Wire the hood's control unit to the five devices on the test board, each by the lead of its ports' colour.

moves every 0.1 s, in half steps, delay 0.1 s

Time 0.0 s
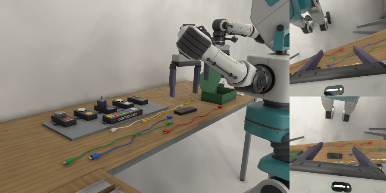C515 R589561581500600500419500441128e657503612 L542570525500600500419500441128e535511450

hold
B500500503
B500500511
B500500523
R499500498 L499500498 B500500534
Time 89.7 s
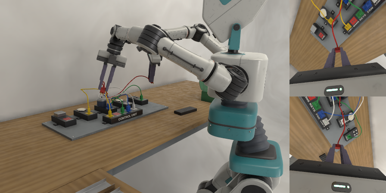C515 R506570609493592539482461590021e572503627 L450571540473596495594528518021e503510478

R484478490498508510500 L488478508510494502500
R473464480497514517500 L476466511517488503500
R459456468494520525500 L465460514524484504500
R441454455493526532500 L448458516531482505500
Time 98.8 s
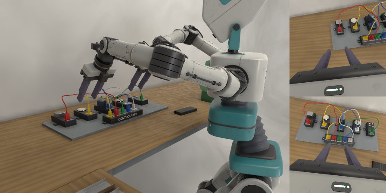C515 R486572562457582537566500575060e554507600 L438573509457582537566500575060e512523424

done
